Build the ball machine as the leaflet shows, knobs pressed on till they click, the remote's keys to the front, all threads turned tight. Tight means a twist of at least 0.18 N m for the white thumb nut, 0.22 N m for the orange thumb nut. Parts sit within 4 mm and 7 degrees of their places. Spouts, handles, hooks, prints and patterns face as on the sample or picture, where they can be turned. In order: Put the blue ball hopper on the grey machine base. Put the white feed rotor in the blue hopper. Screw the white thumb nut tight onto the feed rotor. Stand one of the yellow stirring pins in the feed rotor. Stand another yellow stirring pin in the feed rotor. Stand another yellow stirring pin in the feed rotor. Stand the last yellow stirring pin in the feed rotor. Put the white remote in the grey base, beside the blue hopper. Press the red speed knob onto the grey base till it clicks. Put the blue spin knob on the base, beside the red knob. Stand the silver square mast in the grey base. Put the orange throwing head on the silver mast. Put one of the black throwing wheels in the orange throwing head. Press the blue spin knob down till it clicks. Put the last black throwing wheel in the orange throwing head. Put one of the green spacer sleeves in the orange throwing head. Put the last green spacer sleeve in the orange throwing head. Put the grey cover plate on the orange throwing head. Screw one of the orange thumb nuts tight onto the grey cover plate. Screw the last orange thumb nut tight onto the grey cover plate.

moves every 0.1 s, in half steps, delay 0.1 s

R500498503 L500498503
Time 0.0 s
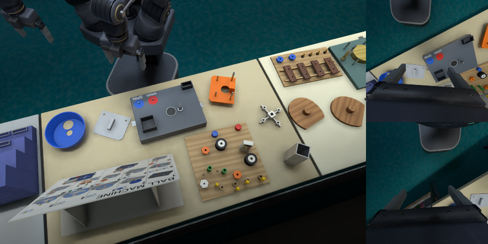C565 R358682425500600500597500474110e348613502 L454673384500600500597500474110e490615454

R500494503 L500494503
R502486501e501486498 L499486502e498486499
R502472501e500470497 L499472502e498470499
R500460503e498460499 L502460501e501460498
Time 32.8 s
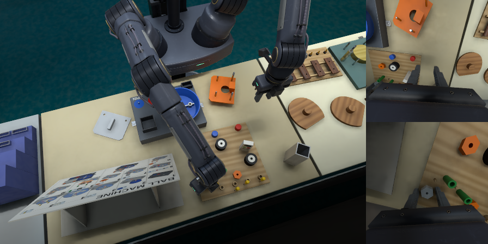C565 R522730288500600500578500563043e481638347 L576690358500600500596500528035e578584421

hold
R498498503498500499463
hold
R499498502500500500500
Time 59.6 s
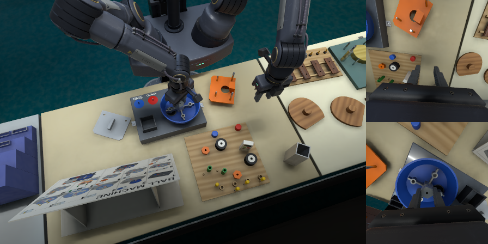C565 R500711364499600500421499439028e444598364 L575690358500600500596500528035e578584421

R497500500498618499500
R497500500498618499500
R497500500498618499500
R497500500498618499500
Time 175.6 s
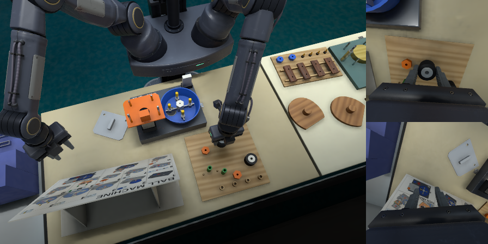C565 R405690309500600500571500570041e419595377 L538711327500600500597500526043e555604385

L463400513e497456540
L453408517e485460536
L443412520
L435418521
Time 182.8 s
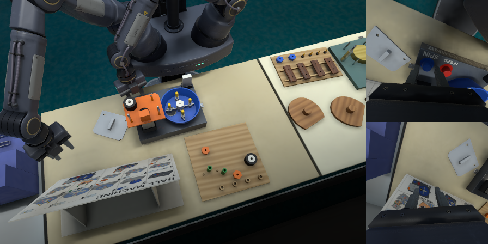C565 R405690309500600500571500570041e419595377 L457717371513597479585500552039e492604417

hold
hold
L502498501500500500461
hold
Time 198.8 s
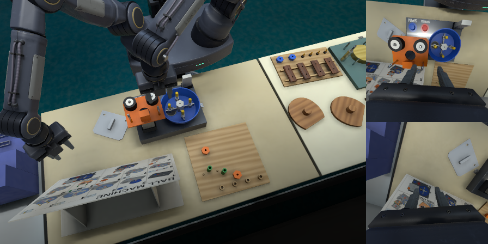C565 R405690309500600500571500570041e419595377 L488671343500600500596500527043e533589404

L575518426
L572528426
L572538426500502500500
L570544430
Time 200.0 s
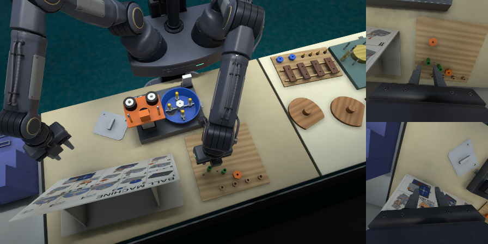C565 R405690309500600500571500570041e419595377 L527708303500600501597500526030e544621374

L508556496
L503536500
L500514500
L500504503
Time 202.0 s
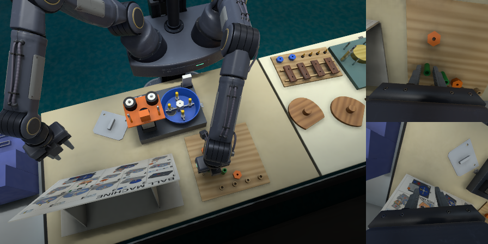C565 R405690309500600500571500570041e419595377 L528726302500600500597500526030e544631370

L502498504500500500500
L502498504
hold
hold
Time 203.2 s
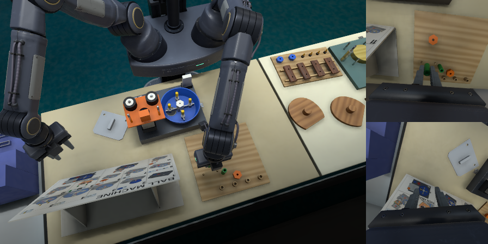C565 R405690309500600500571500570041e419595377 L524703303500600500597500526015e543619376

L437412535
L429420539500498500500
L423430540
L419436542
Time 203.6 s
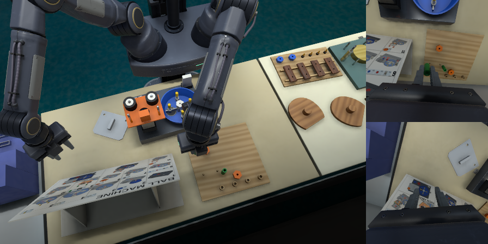C565 R405690309500600500571500570041e419595377 L509686311500600500596500527015e536609383

L415442544
L413446547
L413450547
L407452548499498502500
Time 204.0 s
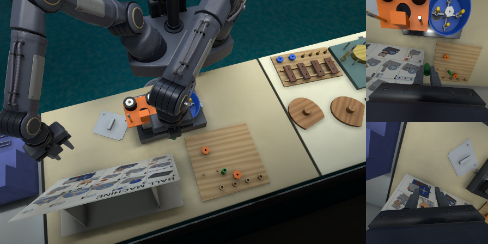C565 R405690309500600500571500570041e419595377 L490674321500600500596500527015e527604389

L408460547
L407464548
L409470549
L413478547
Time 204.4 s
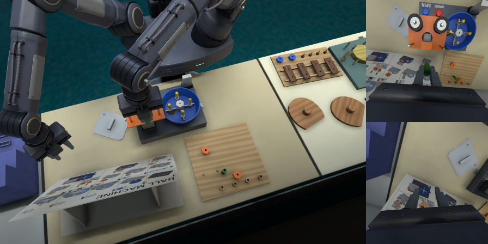C565 R405690309500600500571500570041e419595377 L470667330500600499596500528015e517603394

L429488539
L449500529500498500500
L473512517
L490520507
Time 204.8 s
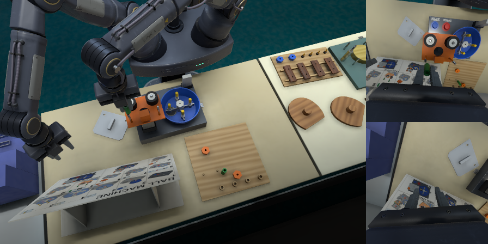C565 R405690309500600500571500570041e419595377 L458667337501600499596500528015e510606396

L500512503
hold
hold
hold
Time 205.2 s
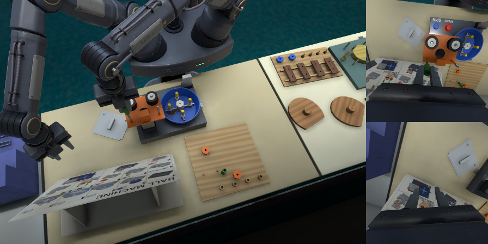C565 R405690309500600500571500570041e419595377 L458668337500600499596500528015e510606396

hold
hold
L502506501
L502516501
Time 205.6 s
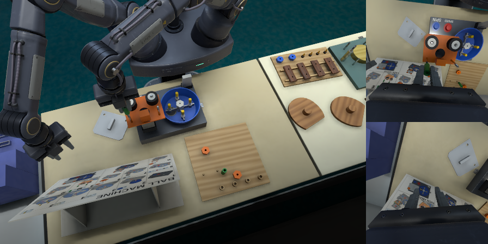C565 R405690309500600500571500570041e419595377 L457669337500600499596500528015e510606396

L502522501
L503520502
L502512504
hold
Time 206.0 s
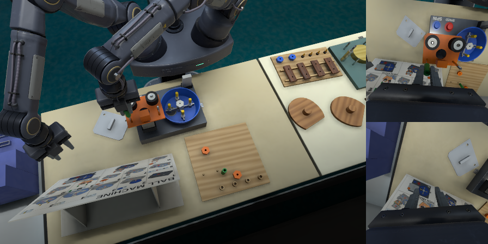C565 R405690309500600500571500570041e419595377 L458673336500600499596500528015e510607395

L500498503
hold
L502502501
L503516502
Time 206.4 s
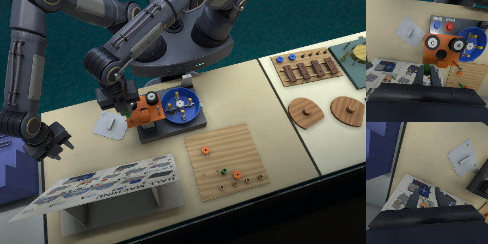C565 R405690309500600500571500570041e419595377 L457673336500600499596500528015e509607395

L502534504
L500548503
L500552503
L503544502
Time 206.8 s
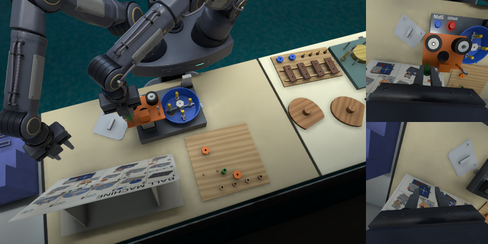C565 R405690309500600500571500570041e419595377 L457683336500600500596500528015e509609394

L503526502500500500510
L502512501
L500502503
hold
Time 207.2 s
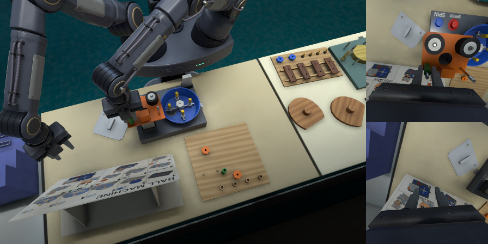C565 R405690309500600500571500570041e419595377 L458687336501600500596499528025e508610394

hold
hold
L502472501499500502505
L504446501
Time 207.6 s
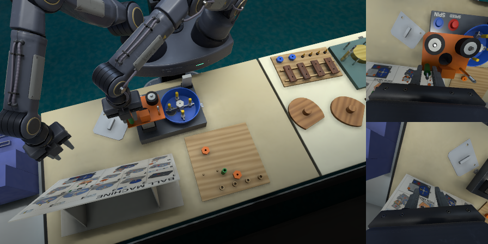C565 R405690309500600500571500570041e419595377 L458683336500600499596500528030e509609394

L520430497
L538432489
L563448475500502500500
L586468464
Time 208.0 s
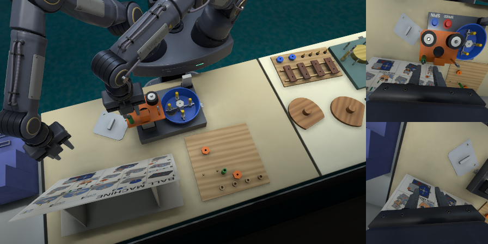C565 R405690309500600500571500570041e419595377 L465671333500600499596500528030e514604395

L596492461
L599508461
L596520461
L600526459
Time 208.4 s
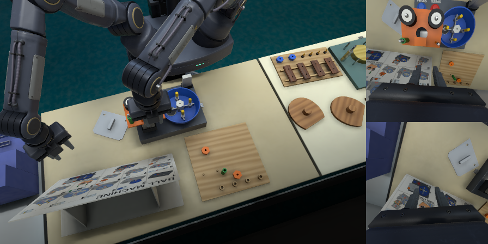C565 R405690309500600500571500570041e419595377 L486672324500600499596501528030e526602391

L596534461501502498500
L596538461
L593544462
L589546464
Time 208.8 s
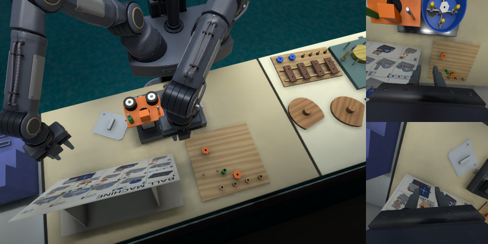C565 R405690309500600500571500570041e419595377 L506681315500600500596500527030e535605386

L589552464
L586554464
L582558466499502502500
L582564466
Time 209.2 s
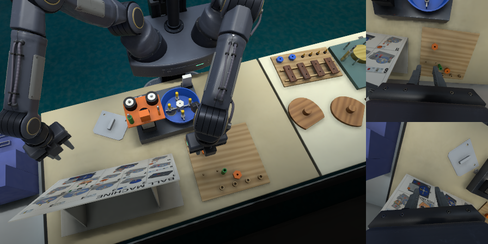C565 R405690309500600500571500570041e419595377 L524693307500600500597500526030e544612380

L577570470
L570574472
L553572479
L538564486
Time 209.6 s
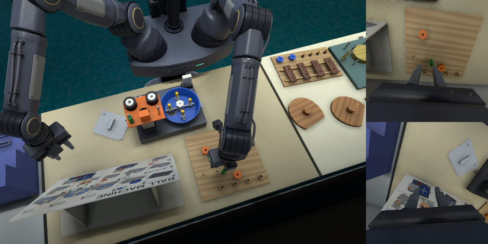C565 R405690309500600500571500570041e419595377 L539710300499600500597501526030e550623373

L522550494
L510532497
L503514502
hold
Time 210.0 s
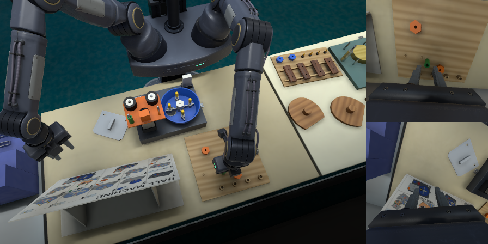C565 R405690309500600500571500570041e419595377 L541717299499600500597501526030e551628371

L500498503
hold
hold
hold
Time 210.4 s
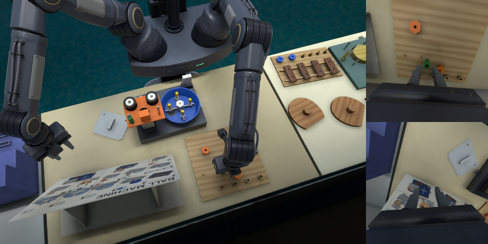C565 R405690309500600500571500570041e419595377 L541717299500600500597500526030e551628371

hold
hold
hold
L500520503
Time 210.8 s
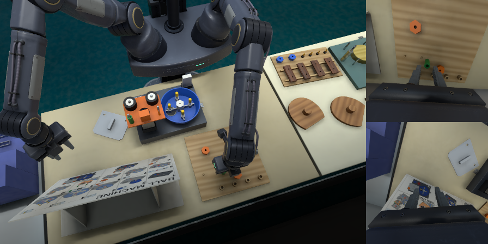C565 R405690309500600500571500570041e419595377 L541717299500600500597500526030e551628371

L500540503
L502542504501500498500
L503532502
L502516501
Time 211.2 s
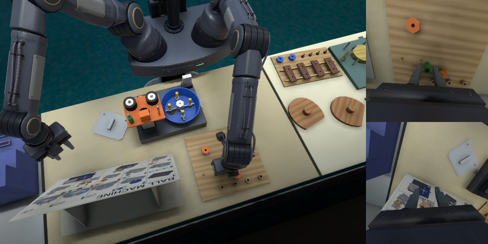C565 R405690309500600500571500570041e419595377 L541725299500600500597500526030e550633370

L500506503
hold
L500498503499500502470
hold
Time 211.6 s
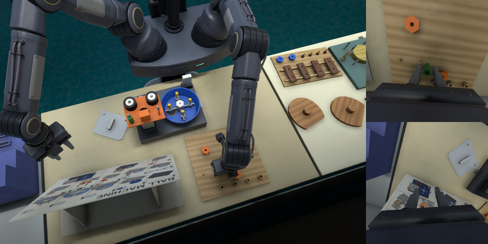C565 R405690309500600500571500570041e419595377 L541726299500600500597500526030e551633370

L502498504500500500500
hold
L500498503
hold
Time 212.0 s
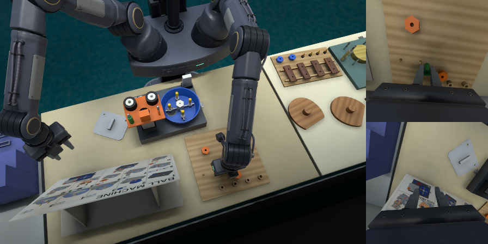C565 R405690309500600500571500570041e419595377 L541726299500600500597500526015e551633370

hold
hold
L498470506
L489440512
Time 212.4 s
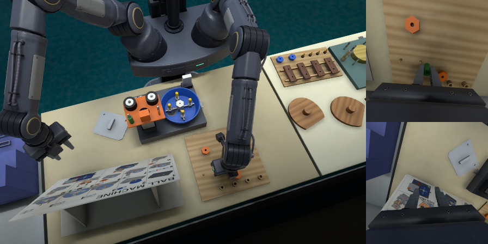C565 R405690309500600500571500570041e419595377 L541724299500600500597500526015e551631370

L471418523e496440522
L455414537
L444414546
L435418551
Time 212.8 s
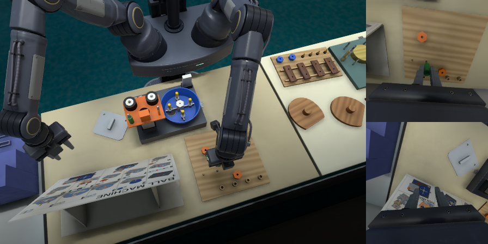C565 R405690309500600500571500570041e419595377 L532706306500600500597500526015e548616377

L431420553
L431424556500498500500
L428428556
L428432556
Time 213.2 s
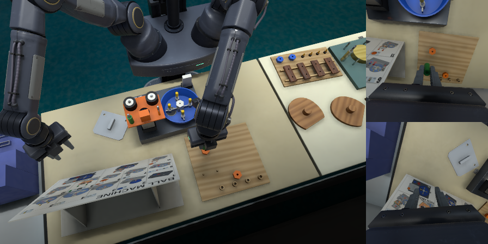C565 R405690309500600500571500570041e419595377 L517690317500600499596500527015e542603386

L424434558
L427436558
L423436560502498501500
L424442558
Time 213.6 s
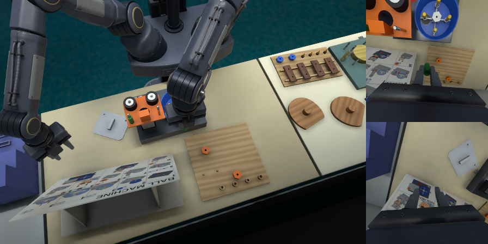C565 R405690309500600500571500570041e419595377 L501676330500600500596500527015e537594396

L426446560
L430454558
L441468546
L454484535
